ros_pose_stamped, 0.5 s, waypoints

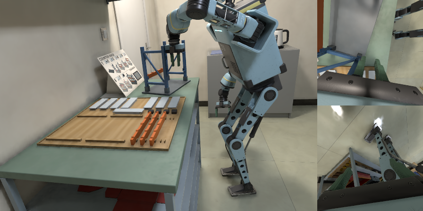R 27 -333 453, 17 53 -83, -76 60 23, 110. L 432 81 1027, 0 0 -100, -90 43 0, 27. Base. Camera 510 1402 1271, 4 -93 -36, -99 0 -10
right_pose: {position: {x: 0.0266, y: -0.3328, z: 0.4534}, orientation: {x: -0.389, y: 0.874, z: 0.219, w: 0.193}}
right_gripper: {position: 0.1100}
left_pose: {position: {x: 0.4325, y: 0.0815, z: 1.0271}, orientation: {x: 0.536, y: -0.845, z: 0.000, w: 0.002}}
left_gripper: {position: 0.0266}
base: {forward: 0.0000, left: 0.0000, turn_left: 0.000}

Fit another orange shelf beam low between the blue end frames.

right_pose: {position: {x: 0.0265, y: -0.3328, z: 0.4532}, orientation: {x: -0.389, y: 0.874, z: 0.219, w: 0.194}}
left_pose: {position: {x: 0.4038, y: 0.1996, z: 1.0149}, orientation: {x: 0.555, y: -0.832, z: -0.005, w: 0.004}}
base: {forward: -0.0001, left: 0.0001, turn_left: 0.000}
